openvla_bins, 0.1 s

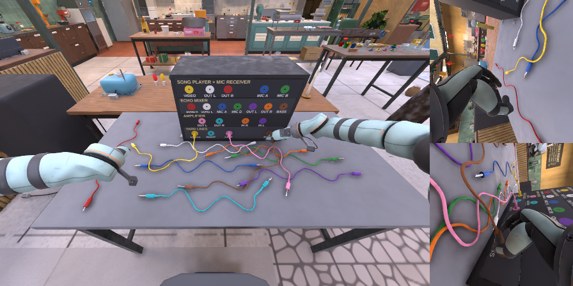R 270 -13 682, -5 22 97, -100 -4 -4, 3, tips 14 28 92, 15 49 93, 5 38 52. L -334 75 503, -53 55 64, -3 74 -67, 14, tips 14 -21 90, 14 -58 91, 5 -36 63. Base. Head 0 35. Camera 526, 0 -71 -71

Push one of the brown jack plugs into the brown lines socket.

129 127 130 128 128 128 0 128 128 128 128 128 128 128 128 128 128 128 128 128 128 128 42 128 128 128 128 128 128 128 128 128 128 128 128 128 128
